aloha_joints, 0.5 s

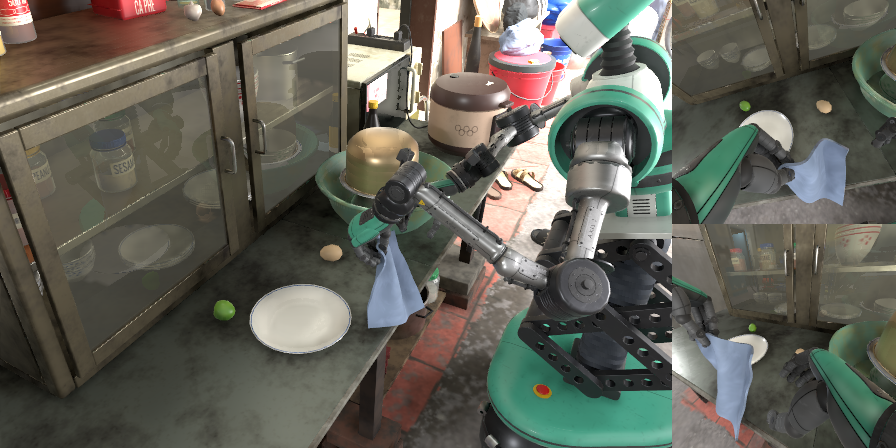R joints 71 6 -85 104 12 -61 105, 429 260 135, -5 65 -76, 99 16 7, 50, tips 15 14 124, 21 79 125, 4 80 126, -13 79 121, -28 82 109. L joints 3 52 37 114 69 -93 22, 444 437 181, -17 -34 -93, -94 -21 25, 0, tips 16 -39 125, 22 -54 126, 3 -48 125, -12 -47 122, -27 -49 109. Torso joints 110. Camera 68 1288 841, 41 -73 -54, -87 -49 0
[0.057, 0.904, 0.652, 1.993, 1.199, -1.615, 0.376, 0.00, 0.016, -0.039, 0.125, 0.022, -0.054, 0.126, 0.003, -0.048, 0.125, -0.012, -0.047, 0.122, -0.027, -0.049, 0.109, 1.239, 0.100, -1.476, 1.817, 0.205, -1.072, 1.836, 0.52, 0.015, 0.014, 0.124, 0.021, 0.079, 0.125, 0.004, 0.080, 0.126, -0.013, 0.079, 0.121, -0.028, 0.082, 0.109, 0.110]

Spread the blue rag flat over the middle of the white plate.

[0.088, 0.933, 0.768, 2.198, 1.205, -1.770, 0.707, 0.00, 0.017, -0.057, 0.119, 0.020, -0.041, 0.122, 0.004, -0.045, 0.123, -0.012, -0.047, 0.122, -0.027, -0.049, 0.109, 1.028, 0.201, -1.437, 1.959, -0.080, -0.971, 2.110, 0.52, 0.015, 0.014, 0.124, 0.021, 0.080, 0.125, 0.004, 0.080, 0.126, -0.013, 0.079, 0.121, -0.028, 0.081, 0.109, 0.111]
